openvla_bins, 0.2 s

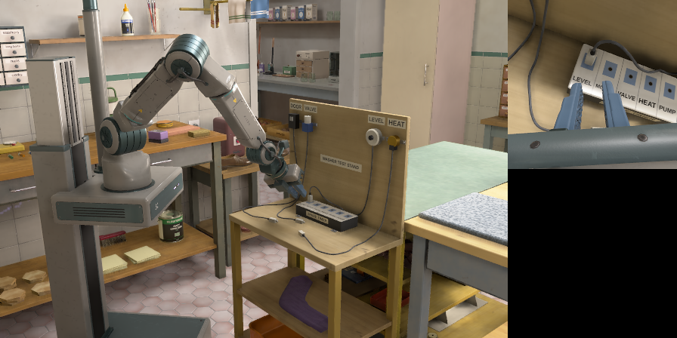R 142 76 1665, 54 56 63, 80 -13 -58, 21. Base. Camera 615, -2 -96 -27

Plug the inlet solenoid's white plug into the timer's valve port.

126 129 121 92 102 121 48 128 128 128
